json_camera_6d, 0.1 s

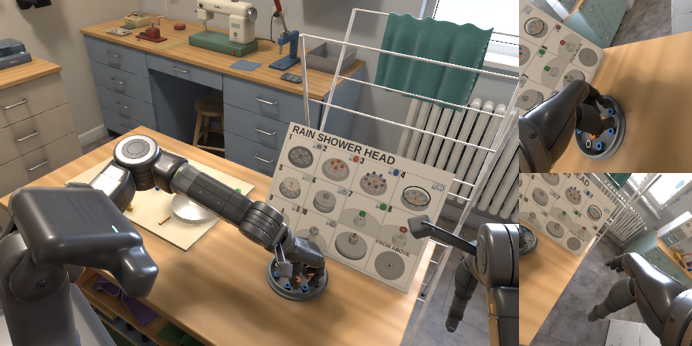R 314 192 597, -4 81 58, 55 -47 69, 96, tips 15 -12 123, 21 106 124, 4 106 125, -13 107 122, -28 104 102. L 102 253 875, -3 81 59, -97 12 -22, 10, tips 15 -29 124, 16 -64 125, 6 -44 74, -10 -40 66, -21 -39 59. Base. Camera 748, 3 -81 -58
{"right": {"position": [0.314, 0.192, 0.597], "rotation": [-0.836, -0.344, 0.428, 0.548, -0.472, 0.691], "gripper": 0.096, "thumb": [0.015, -0.012, 0.123], "index": [0.021, 0.106, 0.124], "middle": [0.004, 0.106, 0.125], "ring": [-0.013, 0.107, 0.122], "little": [-0.028, 0.104, 0.102]}, "left": {"position": [0.102, 0.253, 0.875], "rotation": [0.254, 0.575, -0.778, -0.967, 0.124, -0.224], "gripper": 0.010, "thumb": [0.015, -0.029, 0.124], "index": [0.016, -0.064, 0.125], "middle": [0.006, -0.044, 0.074], "ring": [-0.010, -0.040, 0.066], "little": [-0.021, -0.039, 0.059]}, "base": [0.000, 0.000, 0.000]}

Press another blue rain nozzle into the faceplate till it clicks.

{"right": {"position": [0.314, 0.192, 0.597], "rotation": [-0.836, -0.343, 0.429, 0.548, -0.472, 0.691], "gripper": 0.096, "thumb": [0.015, -0.012, 0.123], "index": [0.021, 0.106, 0.124], "middle": [0.004, 0.106, 0.125], "ring": [-0.013, 0.107, 0.122], "little": [-0.028, 0.104, 0.102]}, "left": {"position": [0.099, 0.249, 0.872], "rotation": [0.254, 0.574, -0.778, -0.967, 0.124, -0.224], "gripper": 0.010, "thumb": [0.015, -0.029, 0.124], "index": [0.015, -0.065, 0.126], "middle": [0.006, -0.044, 0.074], "ring": [-0.010, -0.040, 0.066], "little": [-0.021, -0.039, 0.059]}, "base": [0.000, 0.000, 0.000]}
